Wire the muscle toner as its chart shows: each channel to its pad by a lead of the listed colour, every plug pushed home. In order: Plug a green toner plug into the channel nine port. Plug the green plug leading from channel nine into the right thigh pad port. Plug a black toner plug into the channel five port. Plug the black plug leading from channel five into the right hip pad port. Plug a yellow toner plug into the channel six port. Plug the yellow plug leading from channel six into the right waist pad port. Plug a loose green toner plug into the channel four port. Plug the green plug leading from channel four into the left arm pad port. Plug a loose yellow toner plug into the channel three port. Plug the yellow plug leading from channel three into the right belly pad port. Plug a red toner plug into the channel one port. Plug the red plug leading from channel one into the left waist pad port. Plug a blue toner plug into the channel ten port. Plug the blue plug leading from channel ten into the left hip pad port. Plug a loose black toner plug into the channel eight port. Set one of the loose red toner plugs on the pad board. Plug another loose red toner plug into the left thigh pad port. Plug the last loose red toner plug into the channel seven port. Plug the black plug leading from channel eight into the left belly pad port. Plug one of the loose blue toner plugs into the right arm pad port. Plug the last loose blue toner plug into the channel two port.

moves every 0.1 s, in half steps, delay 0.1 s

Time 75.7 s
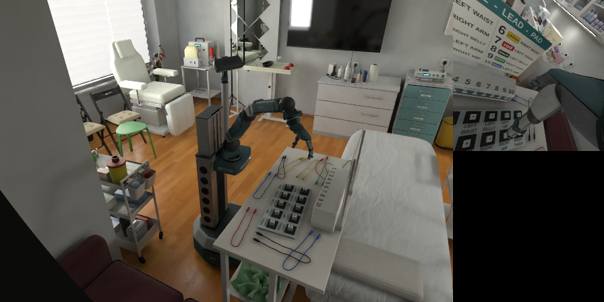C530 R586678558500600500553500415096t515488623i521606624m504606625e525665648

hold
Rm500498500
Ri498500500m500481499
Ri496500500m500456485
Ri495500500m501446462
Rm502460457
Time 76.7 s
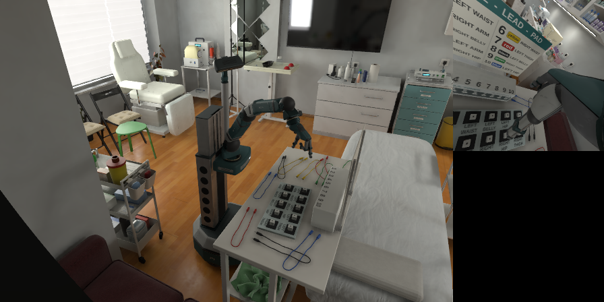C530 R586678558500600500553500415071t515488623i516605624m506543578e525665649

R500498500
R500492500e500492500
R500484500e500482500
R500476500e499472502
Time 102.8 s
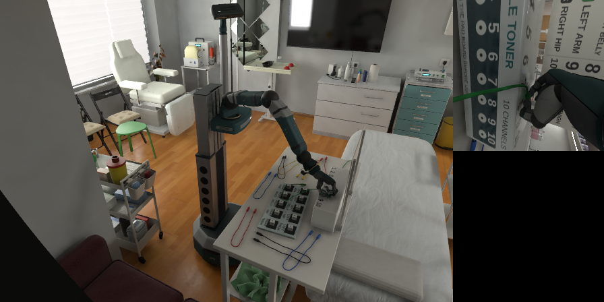C530 R620735539494566425600499492000t517537605i519560607m506544568e553636626

R498474499m500500497
R498460499t500502499i500497499m500500497
R500458500t500501500i499498500m500501498
R500476500m500501500
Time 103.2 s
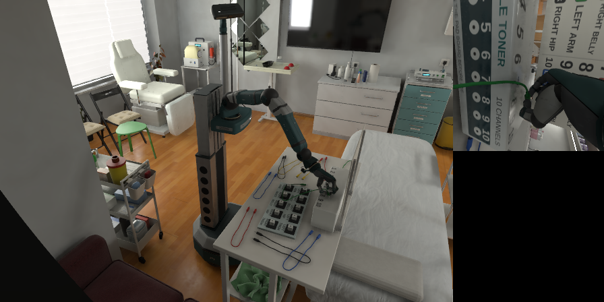C530 R619729539494566425600500492000t518536606i518560607m506544564e552631627

Ri500498499m500500502
R498500499t500502499
hold
hold
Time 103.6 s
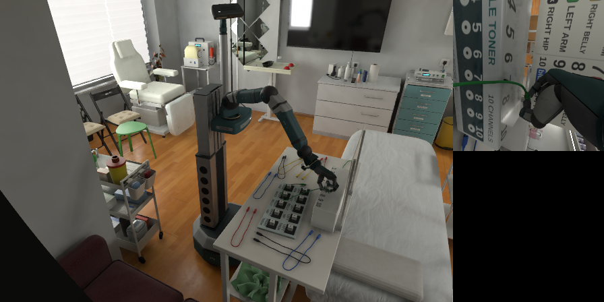C530 R619727539494566425600500492001t518536606i518560608m506544566e552630628

hold
hold
hold
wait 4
R489496502494490515500t500503499i500497499m500500501
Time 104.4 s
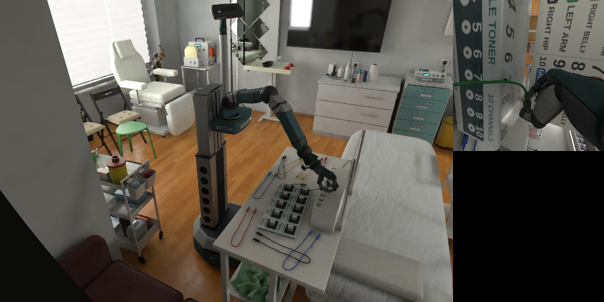C530 R619727539494566425600500492001t518536606i518560608m506544566e552630628

R478494503487480530500t501505498i501495498m500501500
R466494505481472543500t501505497m500501498
R458496506479464552500i501494497
R454498506478460556500m500500498
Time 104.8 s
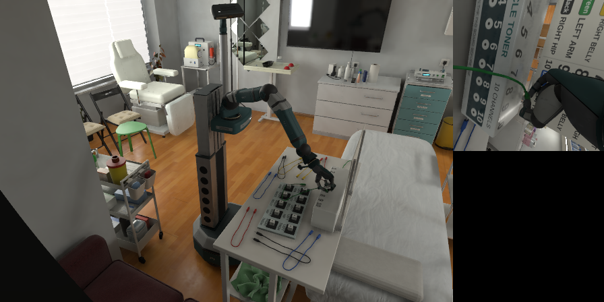C530 R614726539492555417597524506001t518536606i518560608m506545565e550625628

R452500504480456557500t500506497
R451502506480454557500t500505497i501495497m500500499
R452506507482454554500t500507497i501494497
R451524506484452553500t501508496i502492496
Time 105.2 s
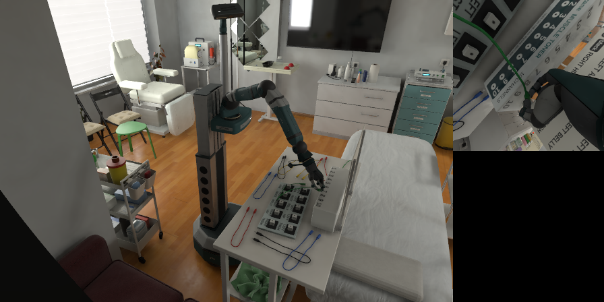C530 R605725541501540408572563528001t518536606i518559608m506545563e547621629

R451546506485452551500t501509495i502491495
R458576504490456544500t500505497i501494497m500501499
R470590500492466534500t500505498i500495497
R488588496496478519500
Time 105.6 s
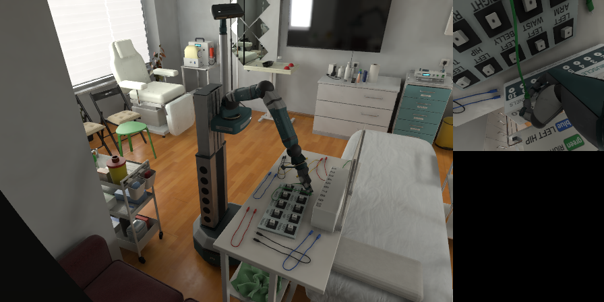C530 R596737542519534408535585539001t518536606i518559608m506545563e547627624

R505576494498490509500
R517556490500496503500t500506497i501494497
R520536490500498500500t500507496i501493496
R514518495t500506497i501494497
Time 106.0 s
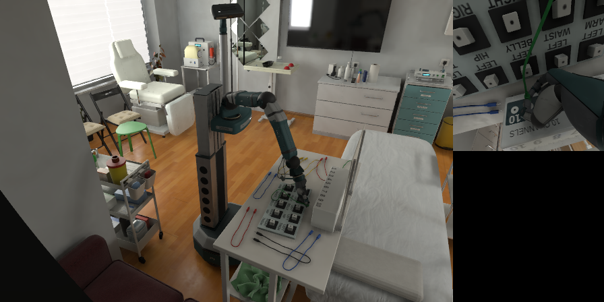C530 R598752540524535409526588540001t518536606i518559608m506546562e549639622

R506506499t500505497i501495497
hold
hold
hold
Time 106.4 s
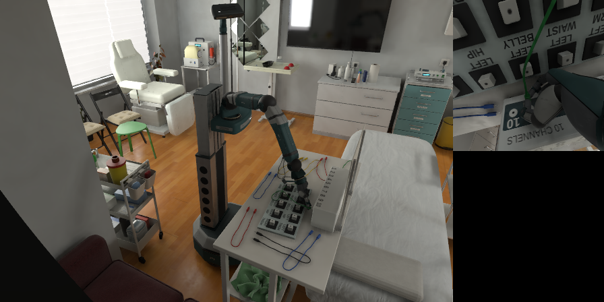C530 R599753540524534409526588540001t517536606i518560608m506546562e549640621

R503502500
R508502499500498500500
R508502499
R507500498
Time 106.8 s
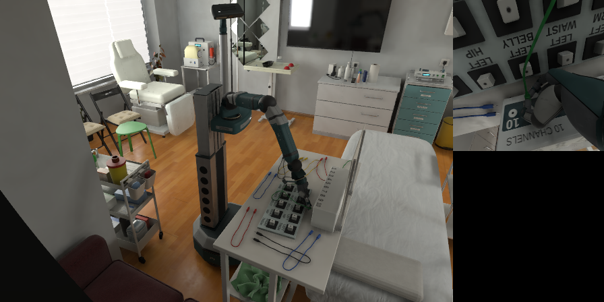C530 R600753540525534409526588540001t517536605i518560608m506546562e550641622

R504500498
R504500498
R507500498
R508498496
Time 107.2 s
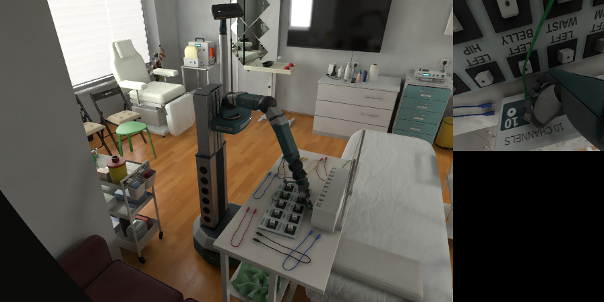C530 R601754539525534409526588540001t517536605i518559608m506546562e550642622

R505500496499498502500i501494497
R505500496498496503500
Rt500507497i501493497
Rt501509496i502492496
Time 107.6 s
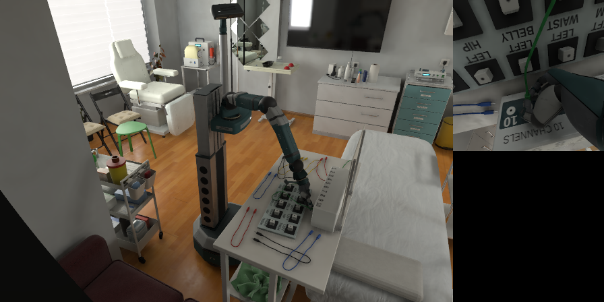C530 R602753539526534410524588540001t518536605i518559607m506546562e550643622

R502500497t501510495i502491495
Rt501511495i502490495
Rt501512494i502489494
Rt501515492i502487492
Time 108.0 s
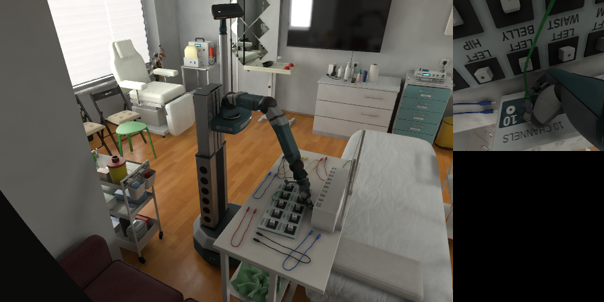C530 R602753539527534410524588540001t518536606i519559607m506546562e550643622

R506500492t501518490i502484490m500499500
R511500488t502519489i502483489
R518498486500498500500
R521496485
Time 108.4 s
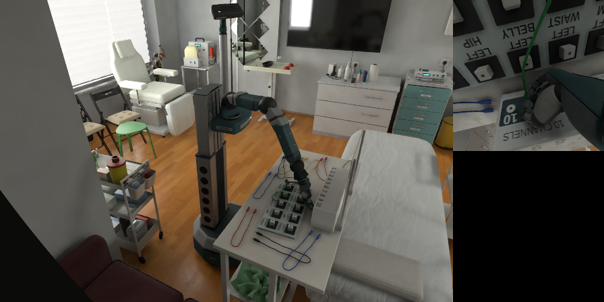C530 R603753538527534410524588541001t518536606i518559607m506545562e550644621

R518494486
hold
hold
R507496490
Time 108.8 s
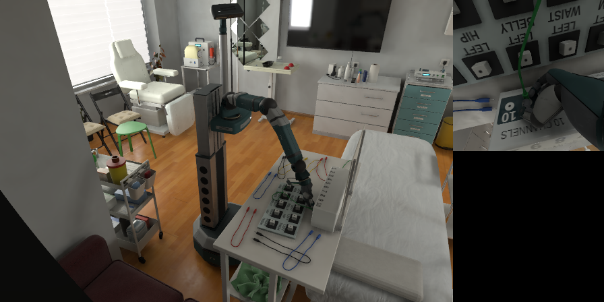C530 R605753537527534410523588541001t519536606i518559606m506545562e551645622

hold
hold
R501498498t500516491i503486493
R496498502500500500500t499512493i502490495
R495498504t499509494i502492496
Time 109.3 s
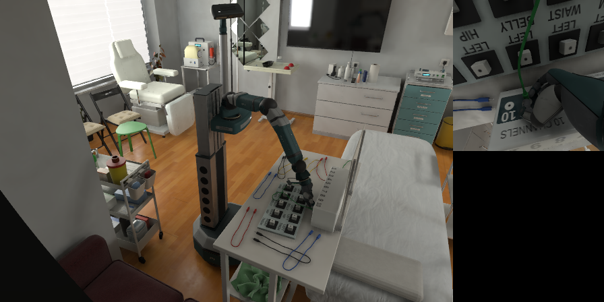C530 R605753537527534410524588540000t519537606i518559607m506545562e551644622

R492498504t499506496i501494497
R492500504
R492500504t501504497i501495497
Rt501504498
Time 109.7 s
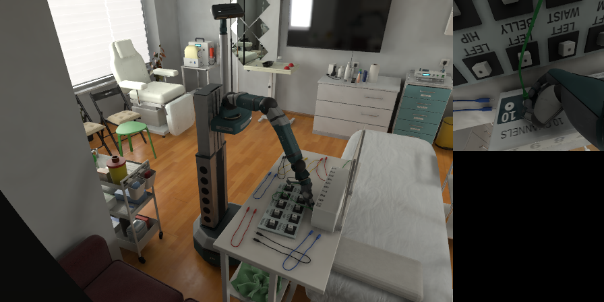C530 R604753537527534410523588541000t516537606i518559608m506545562e551643622

Rt501503498
Ri500496498
Rt501502499
hold
Rm500500501
Ri501497498
Rt500501500i500499500m500501500
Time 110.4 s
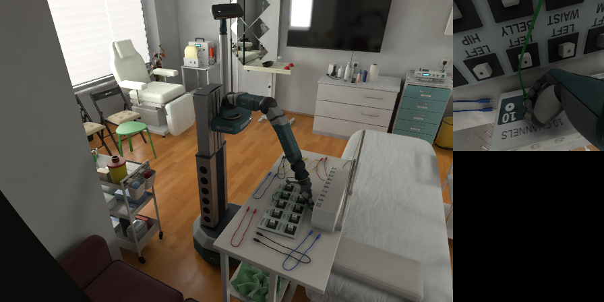C530 R604753538527534410523588541000t517537605i518559608m506545563e550643622

R499498502t500499500i500501500m500500499
R498498503t500496501i500503500
R497496508t500495501i500505500
R489490524
R480478540t500497500i499502500m500499505
